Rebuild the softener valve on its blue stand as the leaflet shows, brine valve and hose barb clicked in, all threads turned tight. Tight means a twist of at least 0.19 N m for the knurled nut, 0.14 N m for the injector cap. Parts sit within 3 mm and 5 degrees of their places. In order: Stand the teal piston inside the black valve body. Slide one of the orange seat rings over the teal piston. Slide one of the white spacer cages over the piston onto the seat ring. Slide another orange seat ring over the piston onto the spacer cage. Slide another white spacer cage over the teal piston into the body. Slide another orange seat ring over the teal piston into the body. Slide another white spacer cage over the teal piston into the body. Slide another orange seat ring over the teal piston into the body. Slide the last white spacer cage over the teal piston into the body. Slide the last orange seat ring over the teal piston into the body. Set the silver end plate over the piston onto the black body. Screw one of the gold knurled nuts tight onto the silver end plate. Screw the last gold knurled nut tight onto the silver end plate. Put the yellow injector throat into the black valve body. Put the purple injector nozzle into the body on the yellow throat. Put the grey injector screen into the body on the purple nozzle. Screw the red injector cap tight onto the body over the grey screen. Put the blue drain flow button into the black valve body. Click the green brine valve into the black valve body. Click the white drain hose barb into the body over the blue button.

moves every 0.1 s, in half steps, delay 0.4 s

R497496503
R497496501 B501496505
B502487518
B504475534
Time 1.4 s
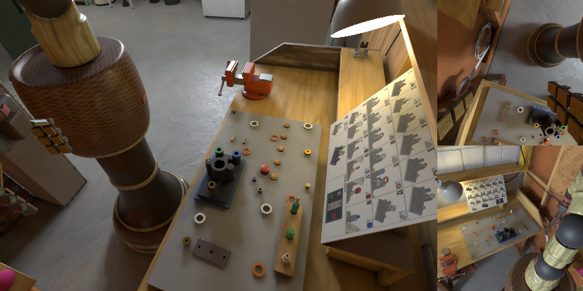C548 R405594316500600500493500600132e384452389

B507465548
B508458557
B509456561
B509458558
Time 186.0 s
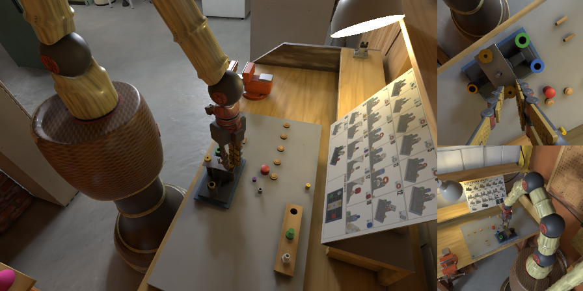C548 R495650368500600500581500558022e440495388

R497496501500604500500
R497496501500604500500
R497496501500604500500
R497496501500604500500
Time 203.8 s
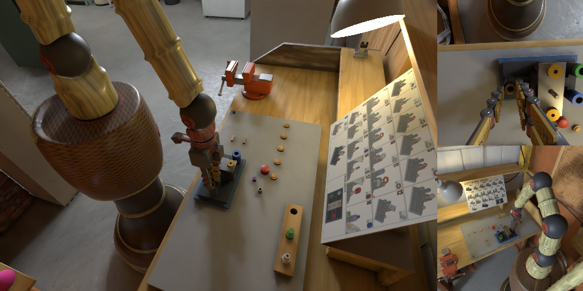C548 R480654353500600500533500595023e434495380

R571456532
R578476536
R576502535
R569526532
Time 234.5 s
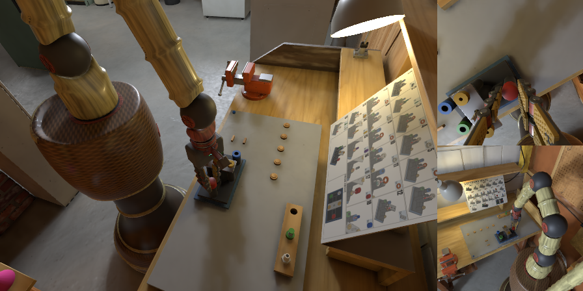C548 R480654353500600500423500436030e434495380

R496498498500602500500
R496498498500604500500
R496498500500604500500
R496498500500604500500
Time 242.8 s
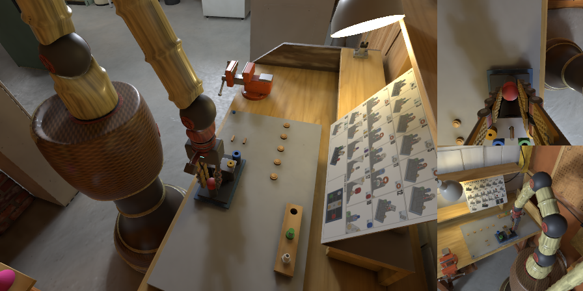C548 R480655353500600500409500541030e434495379

R496498500500602500500
R496498500500602500500
R496498500500604500500
R496498500500604500500
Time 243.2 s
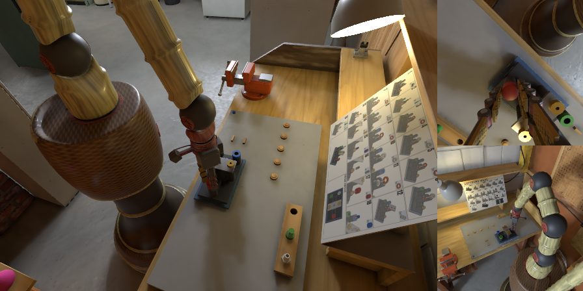C548 R480655353501600500465500594030e434495379

R496498500500604500500
R496498500500604500500
R496498500500604500500
R496498500500604500500
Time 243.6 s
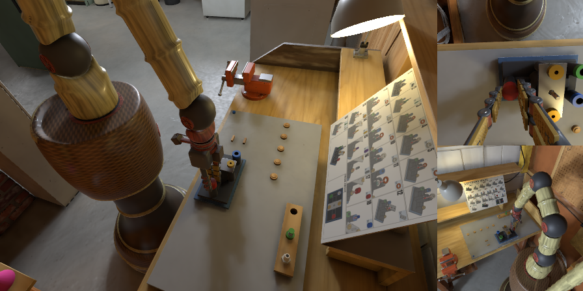C548 R480655353501600500541500591029e434495379

R496498500500604500500
R496498500500604500500
R496498500500604500500
R496498500500604500500
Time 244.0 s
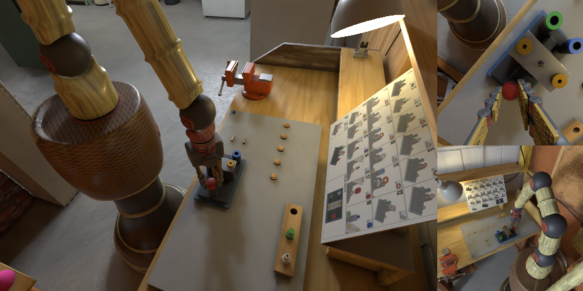C548 R480655353501600500594500535029e434495379

R497498501500604500500
R497498501500604500500
R497498501500604500500
R497498501500604500500
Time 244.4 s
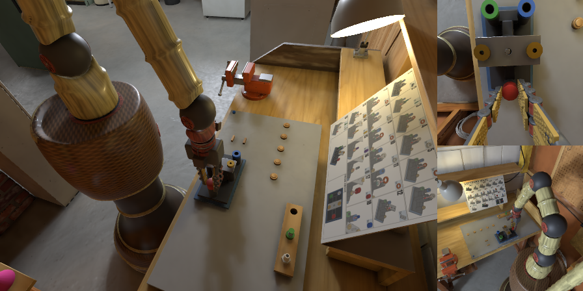C548 R480655353500600500591499458029e434495379

R497498501500604500500
R497498501500598500500
R497498501500560500500
R497498501500522500500
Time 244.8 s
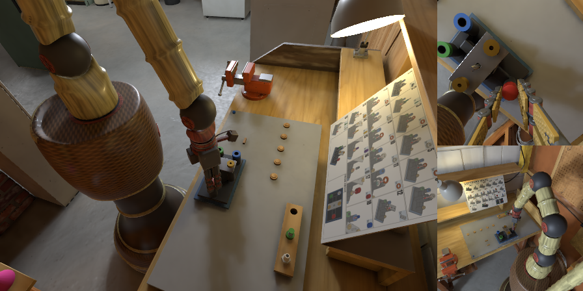C548 R480655353500600500544500410029e435495379

hold
hold
R497498501500498500510
R497498501500496500508
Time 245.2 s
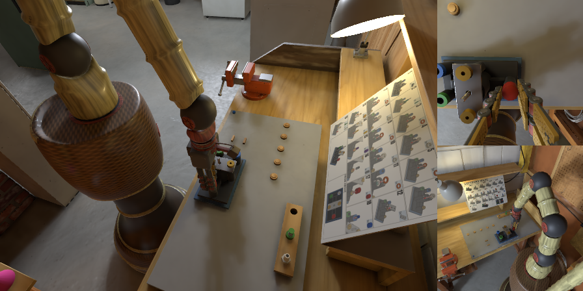C548 R480655353500600500471500404029e435496379

R497498501500490500500
R497498501500482500500
R497498501500462500500
R497496501500442500500
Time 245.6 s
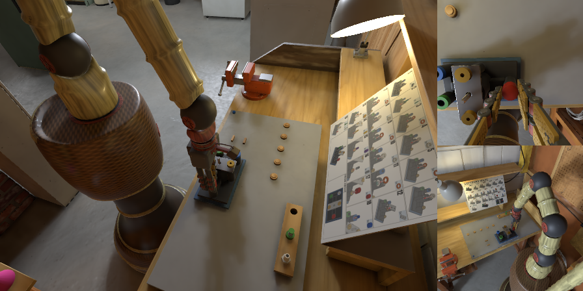C548 R480655353500600500470500405029e435496379

R497496501500418500500
R497496501500400500500
R497496501500394500500
R497496501502392501500
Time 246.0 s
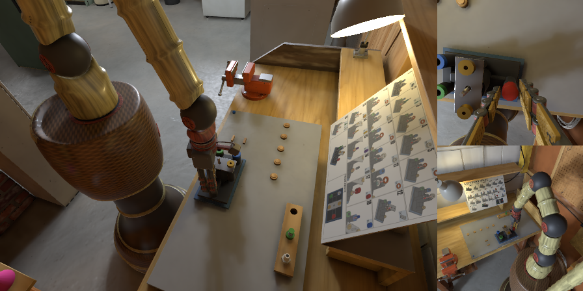C548 R480655353500600500485500401038e435496379

R497496501502392501500
R497496501501392498500
R497496501501392498500
R496496500500392500500
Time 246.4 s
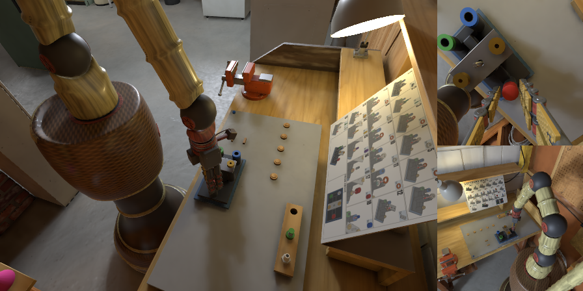C548 R480655353500600499561500421038e435496379

R496498498500392500500
R498498499500392500500
R497498501500392500500
R499496502500392500500
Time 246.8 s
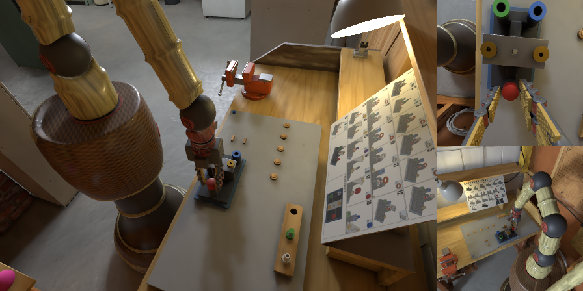C548 R480655353500600500598500480038e435495379

R497496501500392500500
R497496501500390500500
R497496501500390500500
R499496502501400498500
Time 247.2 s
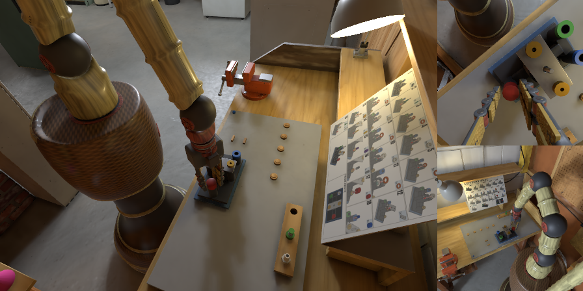C548 R479655353500600500575500566038e435496379

R499498502501438498500
R497498501498478499500
hold
R497496501
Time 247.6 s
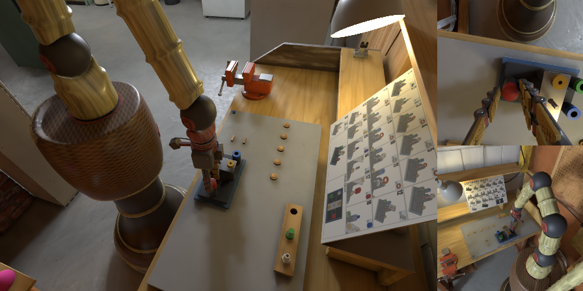C548 R480655353500600500503500600038e435496379

R497496501500500500483
R497496501500502500500
R497496501500504500500
R497496501500510500500
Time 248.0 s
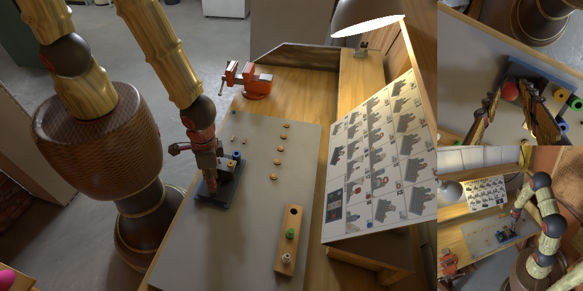C548 R480655353500600500484500599038e435496379

R497496501500518500500
R497498501500536500500
R497498501500558500500
R497498501500580500500
R497498501500596500500
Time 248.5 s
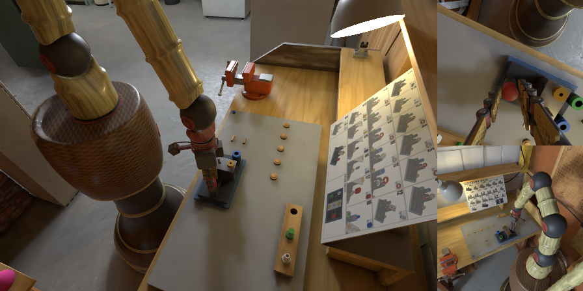C548 R480655353500600500488500599031e435495379

R497498501500602500500
R497498501500602500500
R497498501500604500500
R497498501500604500500
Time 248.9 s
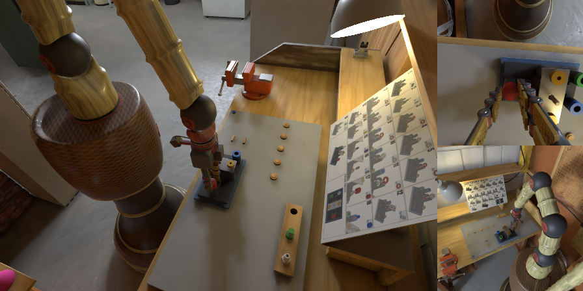C548 R480655353500600500521500598030e435496379

R497498501498604499500
R497496501498604499500
R496496500500604500500
R497498501500606500500
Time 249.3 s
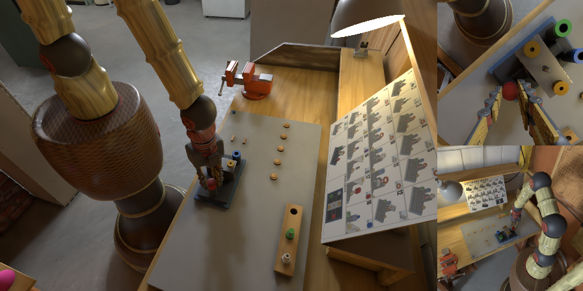C548 R480655353500600500588500547029e435496379

R496498500500606500500
R497498501500606500500
R497496501500606500500
R496496500500600500500
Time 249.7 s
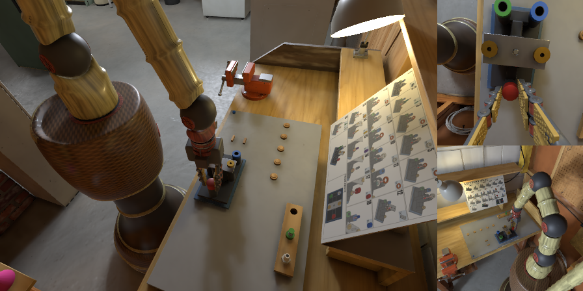C548 R480655353500600500598500482030e435496379

R497496501498564499500
hold
hold
hold
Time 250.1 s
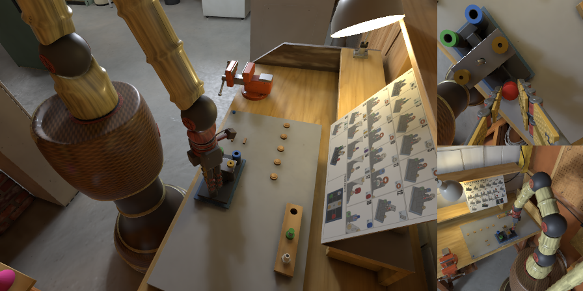C548 R480655353500600500549501413030e435496379

R496496500500502500510
R496496500500502500508
hold
hold
hold
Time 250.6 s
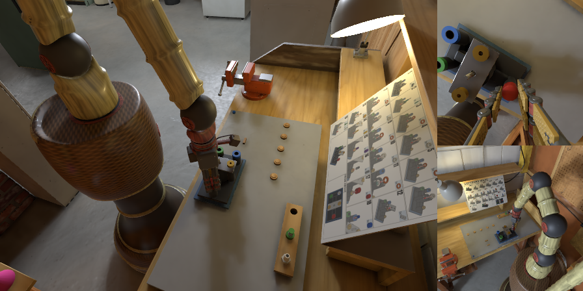C548 R480655353500600500524500403030e435496379

R499498502
hold
hold
hold
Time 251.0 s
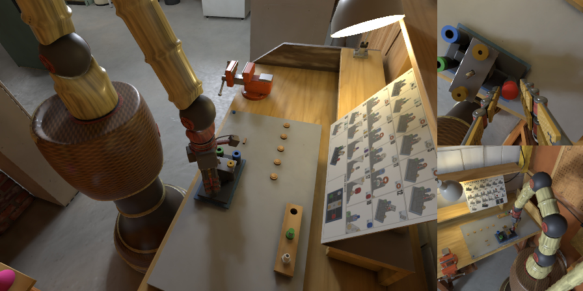C548 R479655353500600500523500403039e435496379

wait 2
R497482501
R499466502
R501456509500490500500
R499454522500476500500
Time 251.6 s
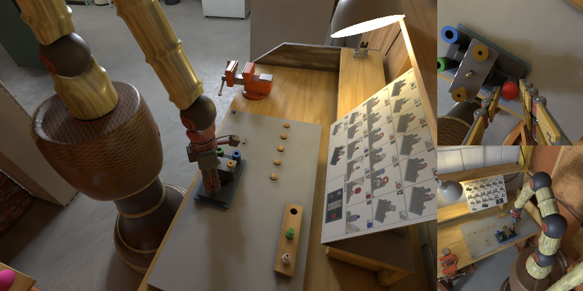C548 R480655353500600500523500403038e435496379

R506458546500460500500
R511462570500450500500
R514472589500442500500
R517480598500436500500
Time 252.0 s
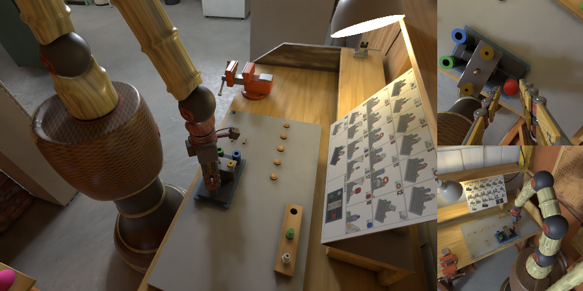C548 R480649354500600500528500404038e432492381

R517488603502434501500
R517494603502434501500
R518500601502434501500
R517504603503436499500
